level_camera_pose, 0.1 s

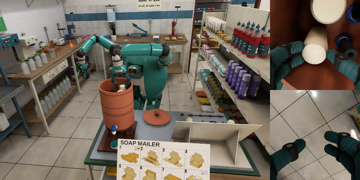R -511 686 1582, 0 100 1, 79 0 -62, 28, tips 0 -23 145, 12 22 146, -12 22 147. L -101 506 1016, 8 99 7, -99 9 -8, 33, tips 0 26 145, 12 -24 146, -12 -24 146. Base. Camera 1666, -2 47 88, 100 4 0
R372672645500600501579500438028t500500500i500500500m500500500 L475626504508599507401509492033t500500500i500500500m500500500 B500500500

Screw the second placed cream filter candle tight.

L475627504509599508408505538018t500491498i500505499m500505499
